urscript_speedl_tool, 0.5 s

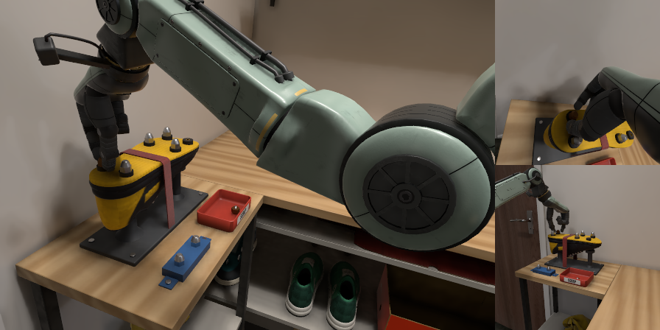R -222 212 487, 0 100 0, -64 0 77, 13, tips 19 33 149, 21 79 150, 8 53 90, -13 49 79. Camera 386, 3 39 92, 100 -9 0

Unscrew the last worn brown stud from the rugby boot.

speedl(in_tool([0.001, -0.001, 0.002, -0.01, 0.01, -0.03]), a=5)
rq_move(251)
set_thumb([0.001, 0.013, 0.000])
set_index([0.003, -0.015, 0.000])
set_middle([0.000, 0.000, 0.000])
set_ring([0.000, 0.000, 0.000])
